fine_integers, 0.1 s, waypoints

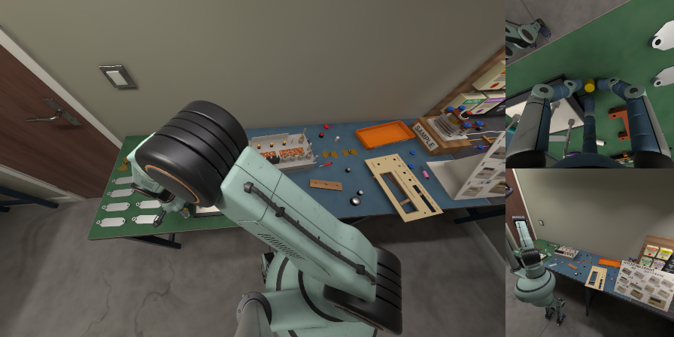R 262 469 29, -1 -1 -100, 81 59 -1, 28, tips 0 -22 147, 19 11 146, -19 11 147. Base. Head -5 60. Camera 35 204 713, 50 -4 -87, -9 -100 0
26168,46936,2871,-14169,-28014,231,2759,0,-2202,14686,1872,1113,14643,-1881,1059,14694,0,0,0,-873,10487

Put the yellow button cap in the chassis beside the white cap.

26144,46936,2094,-13992,-28094,169,2795,0,-2160,14688,1945,1108,14722,-1896,1057,14690,-53,-2,1,-903,10458
